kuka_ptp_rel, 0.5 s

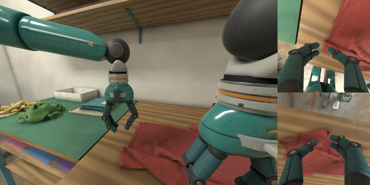R joints 85 45 -77 121 82 -85 -9, 337 -66 99, 0 0 -100, -22 98 0, 33, tips 0 -26 146, 12 25 147, -12 24 147. L joints 84 58 -79 104 -92 80 -7, 446 170 100, -1 0 -100, 32 -95 0, 22, tips 0 20 145, 12 -19 146, -12 -19 146. Torso joints 482. Base. Head 18 14. Camera 197 28 288, 92 29 -25, 30 -95 0

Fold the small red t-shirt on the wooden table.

R: PTP_REL {A1 -0.36, A2 -2.13, A3 -1.49, A4 -2.10, A5 -1.67, A6 0.11, A7 -2.58}
R: GRIP(34.3)
L: PTP_REL {A1 -1.77, A2 0.39, A3 0.04, A4 1.65, A5 -0.76, A6 -2.10, A7 -13.43}
L: GRIP(22.3)
L: SET_thumb({thumb_x 0.0, thumb_y 4.3, thumb_z 1.8})
L: SET_index({index_x 0.0, index_y -3.5, index_z 2.2})
L: SET_middle({middle_x 0.0, middle_y -2.7, middle_z 2.2})
